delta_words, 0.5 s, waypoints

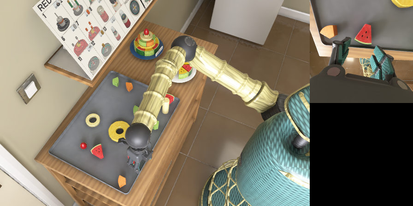R -48 1106 438, 0 100 1, 63 -1 78, 65. Camera 2036, 1 84 54, 100 -1 0

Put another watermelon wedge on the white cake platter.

R right 2 down 34 near 2 ccw 1 open 1
